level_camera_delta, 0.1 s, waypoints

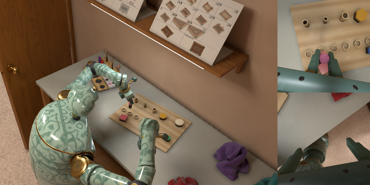R 100 1215 906, 0 100 0, 33 0 -94, 110. L 17 1290 1373, 31 94 17, 49 0 -87, 20. Base. Camera 1413, 3 66 75, 100 -5 0

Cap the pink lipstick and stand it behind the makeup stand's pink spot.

R501501500 L500475501500501501480 B500500500
